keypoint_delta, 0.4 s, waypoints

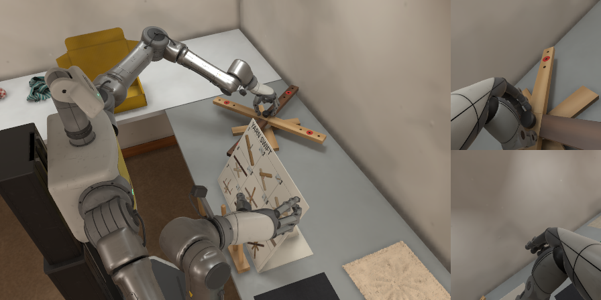R 52 669 545, 26 43 87, 96 0 -29, 104, tips 9 -10 133, 25 112 135, 7 113 135, -11 113 131. L 110 1037 1317, -2 100 -1, -100 -2 -8, 37, tips 14 -24 134, 26 -78 135, 7 -77 135, -11 -44 71. Base. Camera 1125, -4 69 73, 100 6 0

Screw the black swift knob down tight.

R500500500 L501500500525501462482499541t500500500i499500500m500500500r500500501 B500500500
